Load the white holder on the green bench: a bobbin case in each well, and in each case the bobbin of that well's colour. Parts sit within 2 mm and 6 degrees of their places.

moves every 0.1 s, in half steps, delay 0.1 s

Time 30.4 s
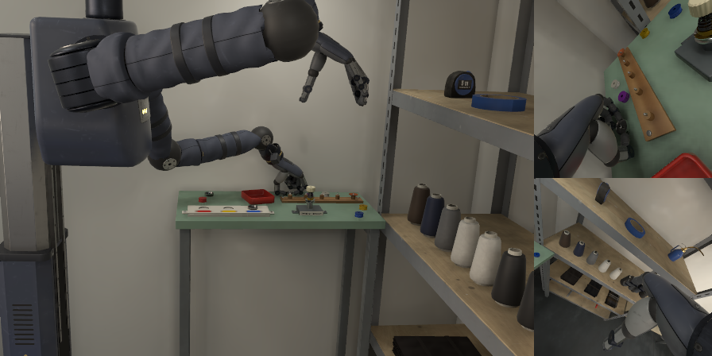C514 R536531553500600500600500506096t515488623i521606624m504606625r487607622l472604602e508498472 L523627698496599517404500474014t517473606i517434607m506456571r490460563l479460557e432585648

Lm500500497r500499498l500500498
L500500500
L500490500
L497476500500498500500
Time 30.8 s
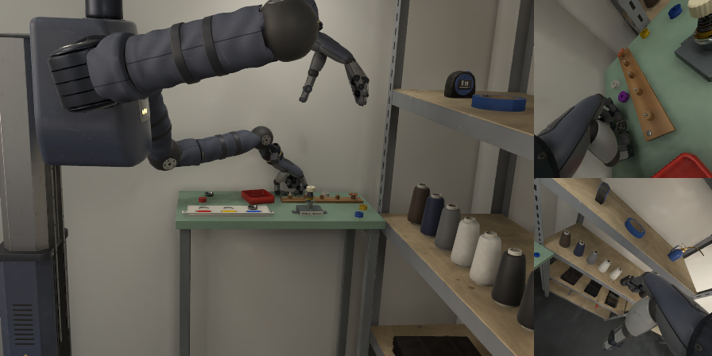C514 R536531553500600500600500506096t515488623i521606624m504606625r487607622l472604602e508498472 L523627698495599517404500474013t517473606i517433608m506456568r490459561l479460555e432585648

L491456492500496500500
L482444479500494500500
L462450456500490500500e465516480
L442464436500488500500
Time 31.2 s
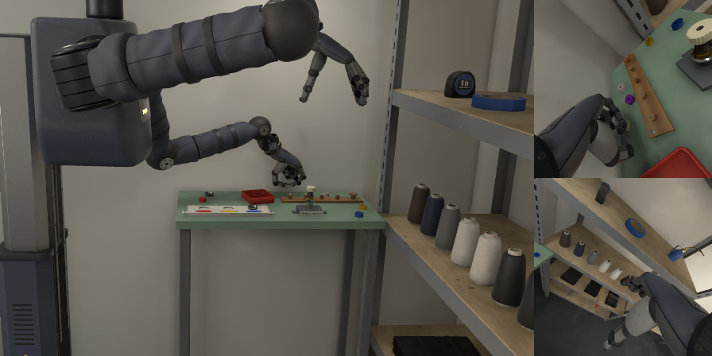C514 R536531554500600500600500506096t515488623i521606624m504606625r487607622l472604602e508498472 L518617694495598516405500469013t517473606i517433608m506456568r490459561l479460555e427586647

L433480426500486500500
L430490425500486500500
L430498425498486501500
L431500423498486501500
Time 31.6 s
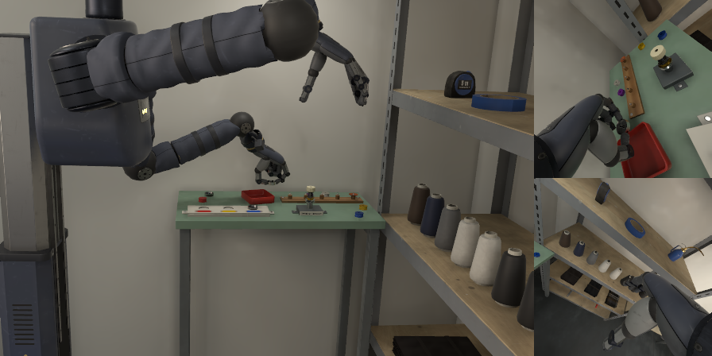C514 R536531553500600500600500506096t515488623i521606624m504606625r487607622l472604602e508498472 L503614678493598516409501459013t517473606i517433608m506456568r490459561l479460555e413592637

L431500423498486501500
L429500424498486501500
L429502424500486500500
L433506426500488500500e431496441
